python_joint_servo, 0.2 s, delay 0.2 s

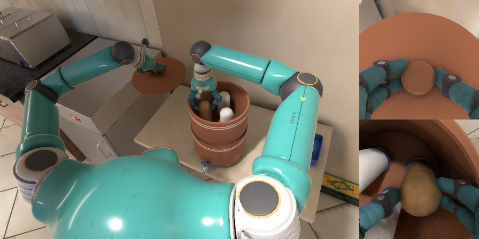R joints 95 41 -67 92 91 -95 -19, 478 -57 325, 0 1 -100, 1 100 1, 40, tips 0 -29 145, 12 28 146, -12 29 146. L joints 84 61 -54 110 -122 78 -33, 591 156 412, 66 -11 -74, -17 -99 -1, 27, tips 0 23 145, 12 -21 145, -12 -22 146. Torso joints 472. Base. Camera -101 -177 932, 61 25 -75, 22 -96 -14
right.servo_j([1.652, 0.719, -1.164, 1.600, 1.590, -1.654, -0.330])
right.gripper.move(0.040)
right.move_thumb(0.000, -0.029, 0.145)
right.move_index(0.012, 0.028, 0.146)
right.move_middle(-0.012, 0.029, 0.146)
left.servo_j([1.464, 1.064, -0.937, 1.912, -2.122, 1.367, -0.578])
left.gripper.move(0.027)
left.move_thumb(0.000, 0.023, 0.145)
left.move_index(0.012, -0.021, 0.145)
left.move_middle(-0.012, -0.022, 0.146)
torso.move(0.472)
base.move(0.000, 0.000, 0.000)

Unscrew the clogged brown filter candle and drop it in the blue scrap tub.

right.servo_j([1.645, 0.710, -1.156, 1.594, 1.576, -1.673, -1.240])
right.gripper.move(0.026)
right.move_thumb(0.000, 0.003, 0.131)
right.move_index(0.012, 0.002, 0.137)
right.move_middle(-0.012, 0.003, 0.137)
left.servo_j([1.466, 1.066, -0.935, 1.916, -2.118, 1.371, -0.577])
left.gripper.move(0.012)
left.move_thumb(0.000, -0.007, 0.132)
left.move_index(0.012, 0.005, 0.132)
left.move_middle(-0.012, 0.001, 0.137)
